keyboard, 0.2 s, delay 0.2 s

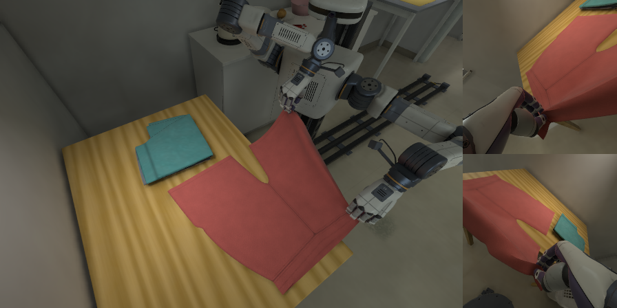R 241 550 654, 8 100 6, -82 10 -56, 0, tips 17 46 121, 19 61 126, 3 55 124, -12 52 122, -27 54 109. L 385 625 271, 1 100 1, 83 -2 56, 0, tips 19 -46 122, 20 -60 126, 4 -54 125, -12 -50 122, -28 -52 109. Base. Camera 706, 1 79 61, 100 -1 0

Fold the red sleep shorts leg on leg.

R> a16 r19 s11 L> a8 r10 s6
